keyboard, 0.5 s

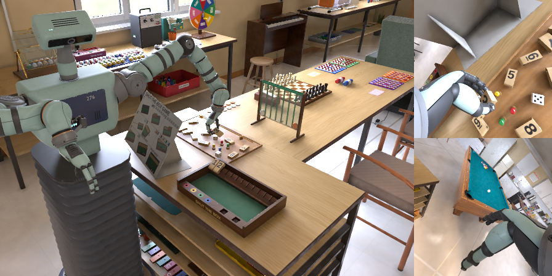R -331 592 781, 0 100 0, 69 0 -73, 81, tips 13 -10 103, 20 89 104, 5 90 105. L 49 852 1566, 31 91 27, 70 -41 59, 22, tips 13 -21 104, 20 -56 105, 5 -56 105. Base. Camera 973, 1 50 87, 100 -1 0

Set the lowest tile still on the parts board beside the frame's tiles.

L> d30 r10 s127 i24 e42 j10 x15
